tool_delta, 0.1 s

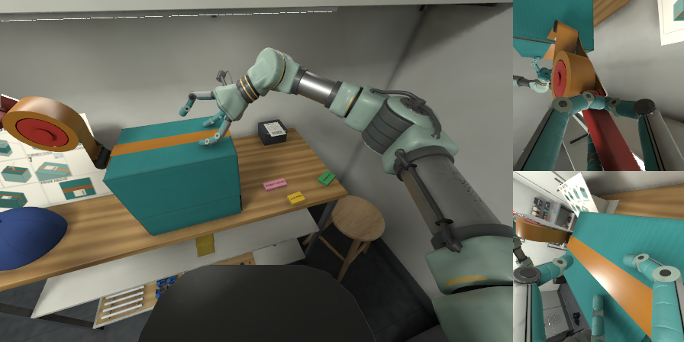R -156 269 442, -83 56 -8, 55 83 6, 83, tips 0 -50 146, 43 24 147, -43 24 147. L -528 177 329, 57 24 79, -77 48 42, 13, tips 0 12 141, 7 7 136, -12 -17 145. Base. Head 0 45. Camera 1374, 0 71 71, 100 0 0

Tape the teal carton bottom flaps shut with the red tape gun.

R500506504499500501505i499510500m501508500 L501501500501499498503t500479486i477496487m527535467 B500500500 E500500
